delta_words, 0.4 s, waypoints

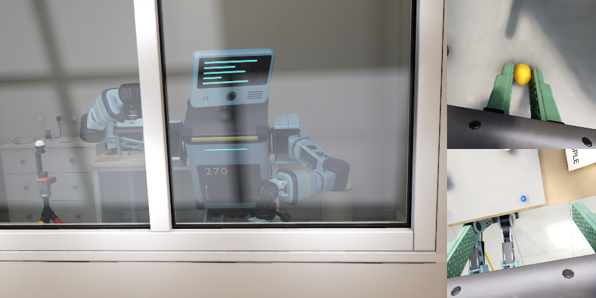R -323 293 1666, 0 100 0, -99 0 11, 110. L 117 616 1494, 1 100 -2, -84 0 -54, 19. Base. Camera 643, -1 17 98, 100 4 0

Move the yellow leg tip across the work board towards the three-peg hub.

R right 0 L left 1 up 4 away 1 tipaway 0 close 19 B500500500
